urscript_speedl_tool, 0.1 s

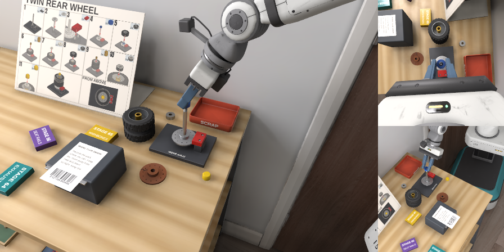R 8 343 515, -44 88 17, 36 0 93, 23. Camera 492, 3 63 77, 100 -4 0

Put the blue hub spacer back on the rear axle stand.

speedl(in_tool([-0.014, -0.002, 0.008, 0.00, 0.00, 0.00]), a=5)
rq_move(255)
